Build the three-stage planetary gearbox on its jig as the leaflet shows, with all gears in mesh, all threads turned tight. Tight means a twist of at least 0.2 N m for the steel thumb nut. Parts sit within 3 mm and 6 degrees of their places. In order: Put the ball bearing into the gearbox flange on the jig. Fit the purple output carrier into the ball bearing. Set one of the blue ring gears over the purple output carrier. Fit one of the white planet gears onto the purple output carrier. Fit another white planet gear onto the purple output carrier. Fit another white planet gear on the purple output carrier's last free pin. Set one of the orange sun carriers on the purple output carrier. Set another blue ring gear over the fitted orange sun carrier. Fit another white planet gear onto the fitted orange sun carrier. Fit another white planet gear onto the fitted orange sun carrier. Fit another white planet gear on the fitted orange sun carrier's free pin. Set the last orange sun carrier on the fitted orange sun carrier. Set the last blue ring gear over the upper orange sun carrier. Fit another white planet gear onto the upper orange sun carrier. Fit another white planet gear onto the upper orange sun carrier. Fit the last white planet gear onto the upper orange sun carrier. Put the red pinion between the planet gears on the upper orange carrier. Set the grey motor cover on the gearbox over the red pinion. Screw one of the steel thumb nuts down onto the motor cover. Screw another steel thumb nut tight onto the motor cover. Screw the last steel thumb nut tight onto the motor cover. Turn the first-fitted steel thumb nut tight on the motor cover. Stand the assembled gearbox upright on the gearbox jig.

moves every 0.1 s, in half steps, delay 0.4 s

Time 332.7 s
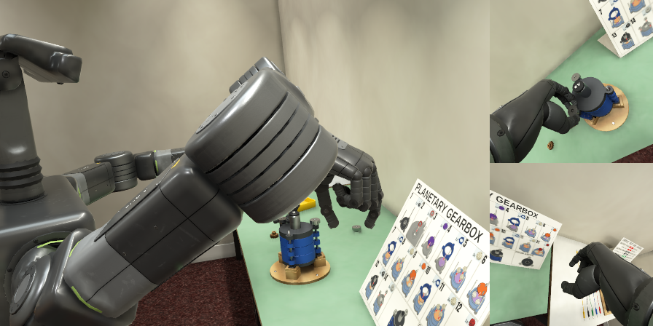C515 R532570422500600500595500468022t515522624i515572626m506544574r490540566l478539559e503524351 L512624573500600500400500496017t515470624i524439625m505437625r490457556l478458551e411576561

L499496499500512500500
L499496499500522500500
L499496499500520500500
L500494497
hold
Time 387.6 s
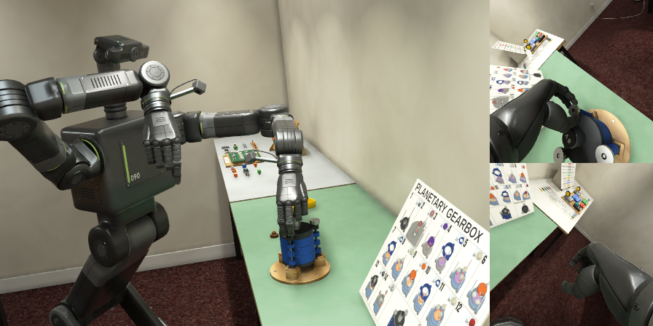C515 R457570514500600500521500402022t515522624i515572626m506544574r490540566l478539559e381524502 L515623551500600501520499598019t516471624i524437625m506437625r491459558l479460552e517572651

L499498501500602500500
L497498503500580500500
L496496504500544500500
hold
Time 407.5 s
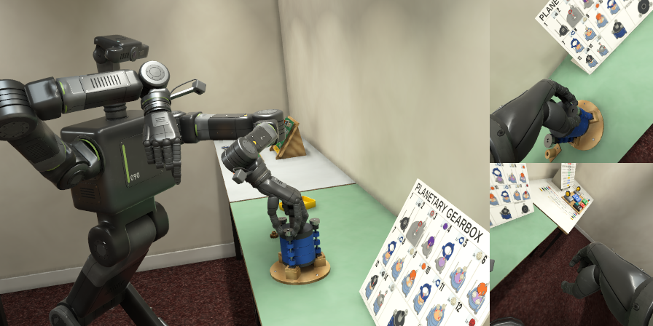C515 R457570514500600500521500402022t515522624i515572626m506544574r490540566l478539559e381524502 L515623551500600500402500522021t515473625i524438626m506436626r490459566l479461559e512572633

L500496503497606500500t499490498i499504499l500500498e514492566
L500496503497596500500t499489497i499505498m500504498r500500497l500500498
L499496501497590500500m500505498l500500498
L500496500499586501500i499506498r499499497l500499498
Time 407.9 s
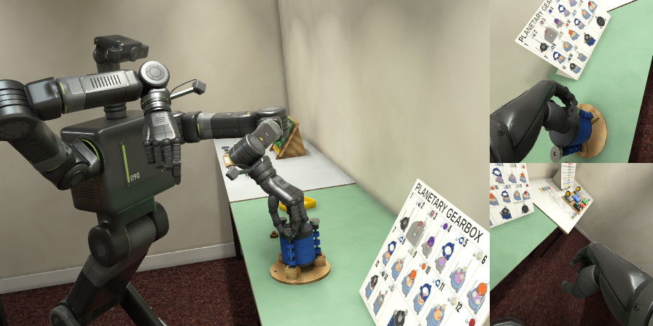C515 R457570514500600500521500402022t515522624i515572626m506544574r490540566l478539559e381524502 L515624551500600501421499561019t516472624i524438625m506437625r490459562l479461556e515571643

L500496500499584501500l500499498
L500496500499586499500
L499496501499590499500r500499499l500499499e491520461
L499496501500594500500
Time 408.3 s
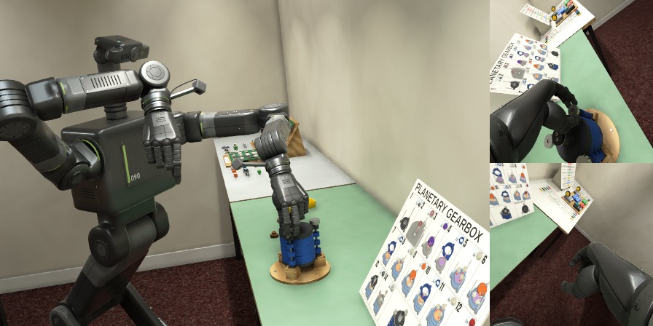C515 R457570514500600500521500402022t515522624i515572626m506544574r490540566l478539559e381524502 L515624551500600501479499598019t516471624i524438625m506436625r491459559l479460553e517571653

L499496501500602500500
L497498500500614500500i499505499r500499499
L497498500499612501500
L497498503501600501500
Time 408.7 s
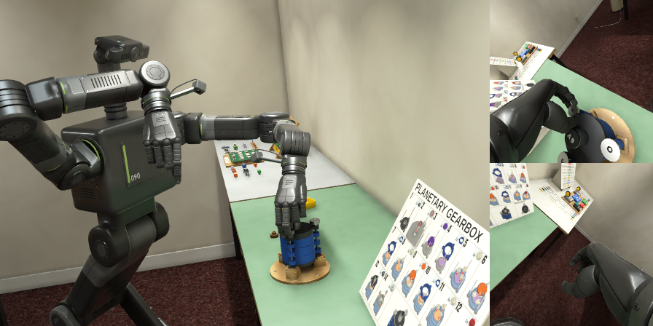C515 R457570514500600500521500402022t515522624i515572626m506544574r490540566l478539559e381524502 L515624551500600500537499593019t516471624i524438625m507437625r490459557l478459552e516576649

L494496503501576501500
L494496503501542499500
hold
hold
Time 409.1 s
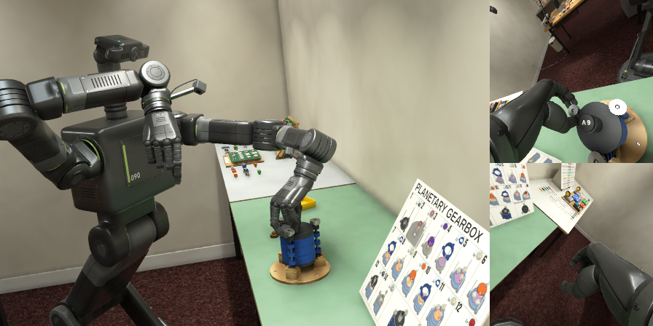C515 R457570514500600500521500402022t515522624i515572626m506544574r490540566l478539559e381524502 L515624551500600499590500544019t516471624i524438625m507437625r490457556l478458551e509578629

Lt497489497
hold
L497496500503492500500t499494498i500503499m500502499
L497496500503478500500t501500500i500499500m500501500e518500531
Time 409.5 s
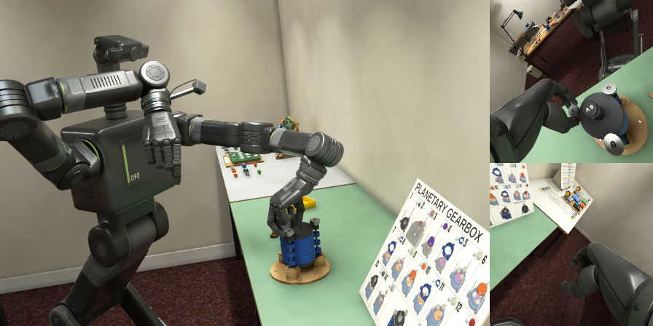C515 R457570514500600500521500402022t515522624i515572626m506544574r490540566l478539559e381524502 L515624551500600499599500512019t516471624i524438625m507437625r490457556l478458551e502576616

L497498503500452500500t501501500m500499500
L497496503500424500500t500501500i500498500m500498500
L499496504500402500500t500501500i500498500m500497500e553514621
L499498504500390500500t500501500i500498500m500497500
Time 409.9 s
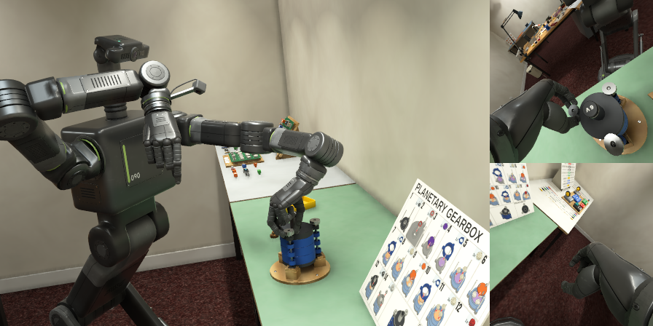C515 R457570514500600500521500402022t515522624i515572626m506544574r490540566l478539559e381524502 L515624551500600500599500513019t516471624i524438625m507437625r490457556l478458551e502576616

L497498506500392500500e532486605
L497498503499400501500e521464582
L497498503499408501500t501501500
L497500503499412501500
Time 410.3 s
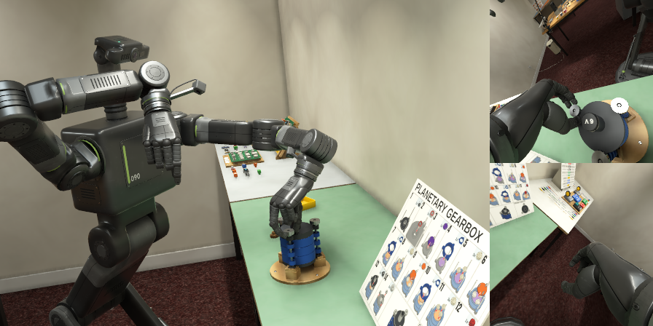C515 R457570514500600500521500402022t515522624i515572626m506544574r490540566l478539559e381524502 L515624550501600500582499557024t516474624i524435626m507435625r490457556l478458551e512578634

L499500504500416500500
L500498503500422500500i500498500r500501501l500501501e500476503
L499500501500416500500t499499500r500502503l500502504e498516487
L500500500500406500500m500499500r500502506l500501503e497532475
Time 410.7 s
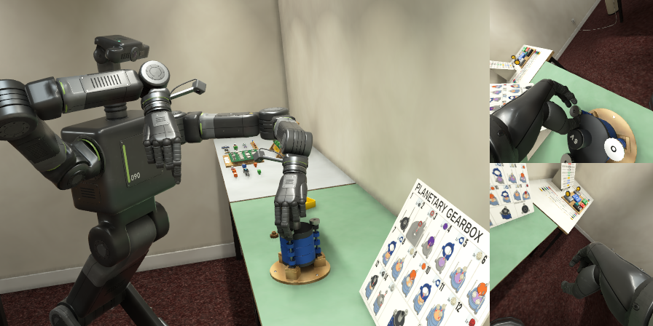C515 R457570514500600500521500402022t515522624i515572626m506544574r490540566l478539559e381524502 L515623551500600500526500597026t515475624i524434626m507433625r490457556l478458551e517572650

L500498500500398500500l501502503
L501496501500390500500l501501504
L499496501501392499500r500500502
L499498501501402499500r500500502e476494418
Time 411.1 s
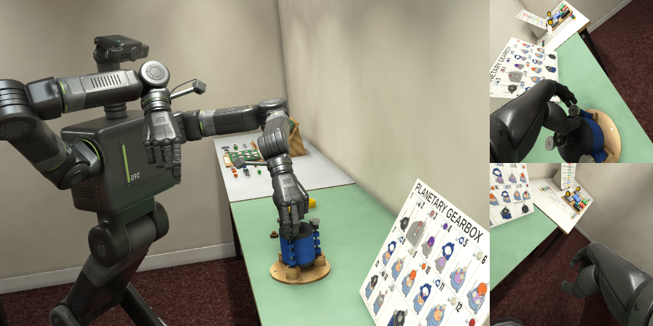C515 R457570514500600500521500402022t515522624i515572626m506544574r490540566l478539559e381524502 L515624551500600501469499595027t516475624i524433626m507433625r490459557l478459552e517568652

L499498501501428499500r500500502l500500502e477484434
L500498503501462499500r500500502
Lr500500502
L500498506
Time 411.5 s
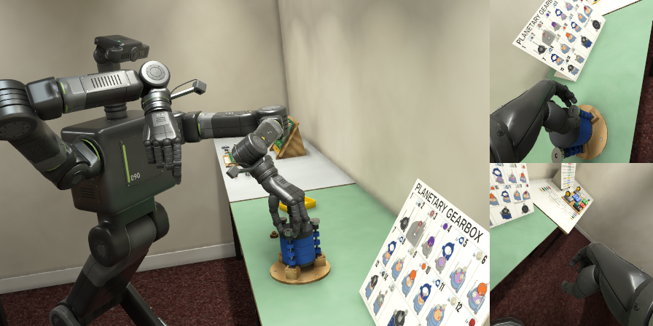C515 R457570514500600500521500402022t515522624i515572626m506544574r490540566l478539559e381524502 L515624551499600500414499551027t515474624i524432626m507432625r490460562l479461557e515571641

hold
hold
hold
L499498501500502500500t500495500i500506500m500504500
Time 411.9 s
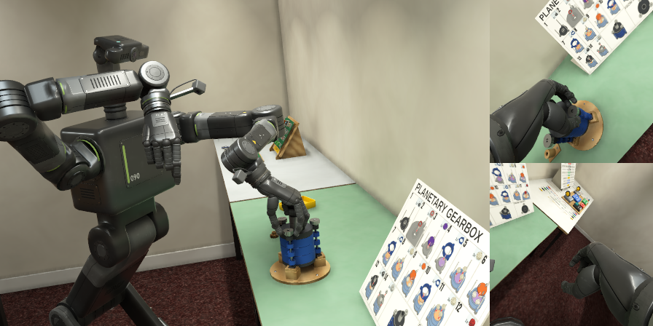C515 R457570514500600500521500402022t515522624i515572626m506544574r490540566l478539559e381524502 L515624551500600500402500520027t515474624i524432626m507432625r490460565l479461559e512569633

L500498503500504500500
L500498503500508500500i500506500m500504501
L500498503500510500500t500501500i500506500m500500501
L500498503500514500500t500498499i499502499m500501499
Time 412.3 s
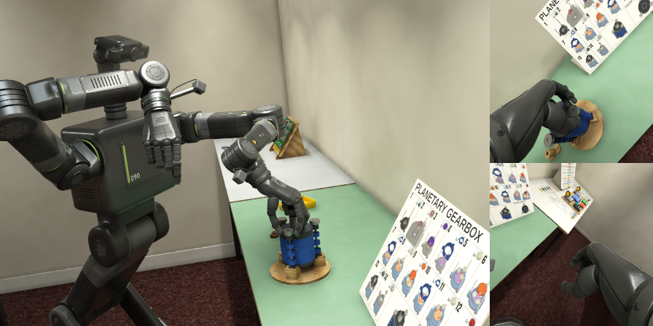C515 R457570514500600500521500402022t515522624i515572626m506544574r490540566l478539559e381524502 L515624551500600500402500520027t515474624i524432626m507432625r490460566l479461559e512569633

L500498503500524500500t500492498i499503498m499503498r500500499l500500499
L499498504500546500500t500489497i499503498m499504498r500500497l501500497
L499498504499568501500t499491498m500502499e518498559
L502498504499592501500t499491498m500503499r500500497
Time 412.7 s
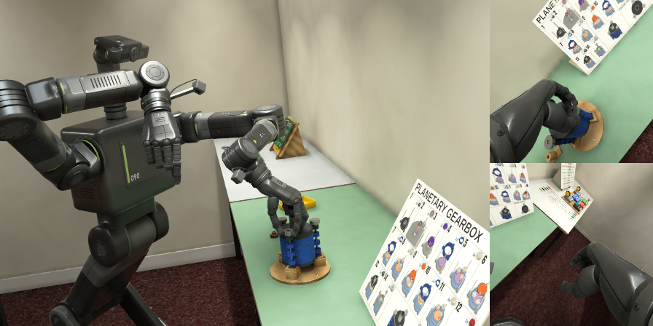C515 R457570514500600500521500402022t515522624i515572626m506544574r490540566l478539559e381524502 L515624551500600500403500526021t516473625i524438626m507435626r490460566l479461559e512569634

L500496503499606501500t499491498i499505499r500500497l501499497e517498572
L500496503499604499500t499489498m500504499e511494555
L501496501497594500500t499489497i499506499m500505499r500500497
L501496501497586500500r500500497l500500498
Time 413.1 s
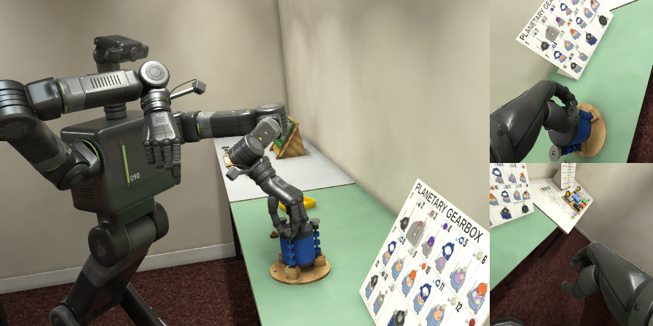C515 R457570514500600500521500402022t515522624i515572626m506544574r490540566l478539559e381524502 L515624551499600501419499558019t516471624i524438625m506436625r490460563l479461557e514569640

L501498501497584500500i499506498m500505498l500500498
L501498501497584500500r500499498
L501498501499586501500e495526476
L501498501499588501500t498488497r499499499l500499499
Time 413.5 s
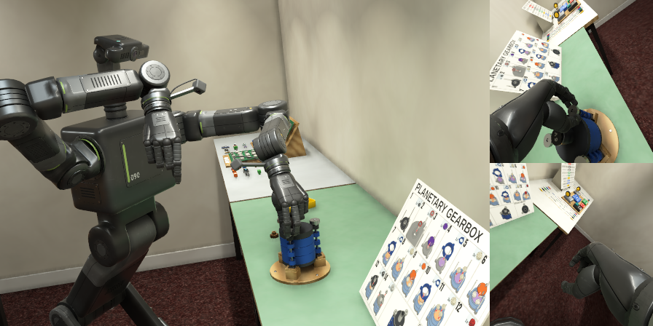C515 R457570514500600500521500402022t515522624i515572626m506544574r490540566l478539559e381524502 L515624551500600501475499597019t516471625i524438626m506436625r490460560l479460554e517568652

L500496500500592500500
L499498501500600500500r499499499
L499498501499610501500e464502390
L499498501499606501500r500499499l500499499
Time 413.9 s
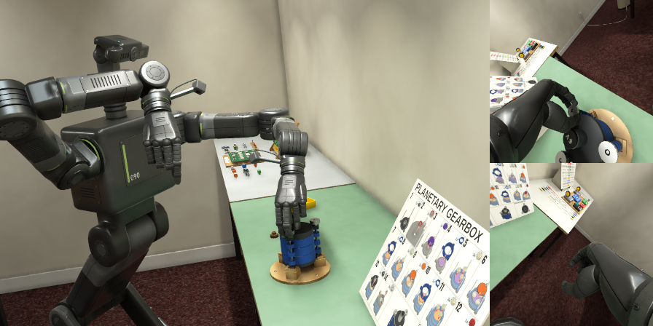C515 R457570514500600500521500402022t515522624i515572626m506544574r490540566l478539559e381524502 L515624551500600501532499595018t516471624i524439625m506436625r491459558l479460552e517574651

L497498500500596500500
L496496502500564500500
L496496502500530500500
hold
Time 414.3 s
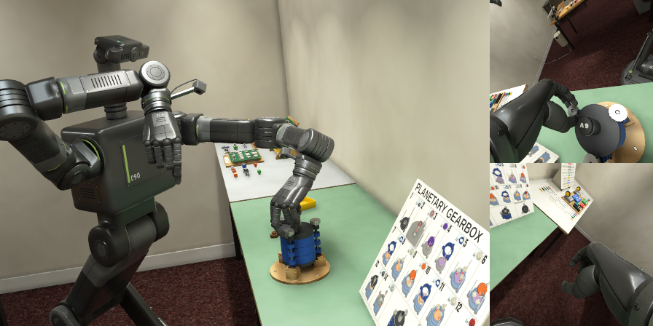C515 R457570514500600500521500402022t515522624i515572626m506544574r490540566l478539559e382524502 L515624551500600500586500552018t516471624i524439625m506436625r490458557l479459551e512577635

hold
Lt497489497r500499500
Lt497490497i499504499m500504499
L497498500500488500500t499496499i500502500m500502500
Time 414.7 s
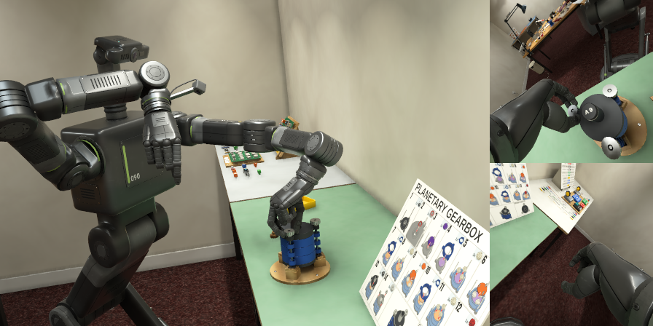C515 R457570514500600500521500402022t515522624i515572626m506544574r490540566l478539559e381524502 L515624551500600500599500517019t516471625i524439625m506436625r490458556l478458551e504575619

L497498500500470500500t501500500i500499500m500499500r500501500
L497498500500442500500t501501500i500499500e540508574
L499498501500414500500t500501500i500498500m500498500
L500496503499396501500t500502500i500498500m500497500
